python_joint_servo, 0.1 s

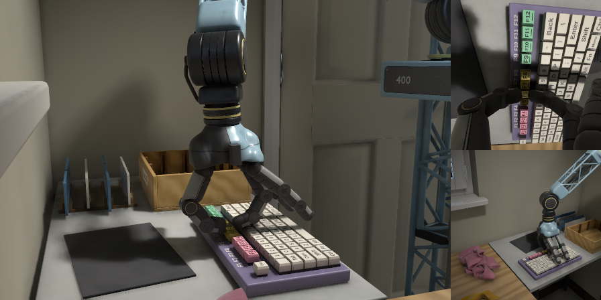R joints 41 61 49 111 -65 46 -116, 647 -26 37, -6 2 -100, -96 28 7, 10, tips 0 -19 158, 30 124 158, 0 14 159, -30 126 156. Torso joints 534. Base. Camera 1053 587 306, -53 -82 -18, -84 54 0
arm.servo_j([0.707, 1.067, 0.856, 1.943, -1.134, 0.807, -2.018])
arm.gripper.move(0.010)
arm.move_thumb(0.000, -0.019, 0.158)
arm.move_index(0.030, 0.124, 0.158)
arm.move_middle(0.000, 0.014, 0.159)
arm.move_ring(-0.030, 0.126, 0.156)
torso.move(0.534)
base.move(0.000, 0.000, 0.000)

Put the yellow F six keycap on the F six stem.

arm.servo_j([0.707, 1.067, 0.855, 1.943, -1.135, 0.806, -2.017])
arm.gripper.move(0.011)
arm.move_thumb(0.000, -0.020, 0.158)
arm.move_index(0.030, 0.123, 0.158)
arm.move_middle(0.000, 0.015, 0.159)
arm.move_ring(-0.030, 0.126, 0.155)
